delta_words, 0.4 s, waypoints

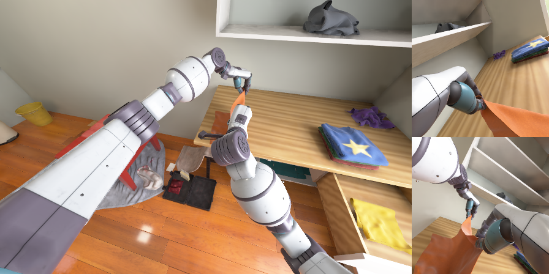R 139 385 465, 18 74 64, 42 -65 63, 0, tips 21 49 153, 31 62 155, 6 60 154. L 210 379 712, 30 95 10, -90 31 -31, 0, tips 24 -50 154, 24 -69 156, 6 -55 152. Base. Head 0 46. Camera 1352, 0 72 69, 100 0 0

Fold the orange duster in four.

R right 34 down 27 near 9 tipaway 0t504530487i497479491m501491495 L right 33 down 28 near 9 tipaway 1 tipright 1t500467486i505524490m501505497 B500500500 E500500
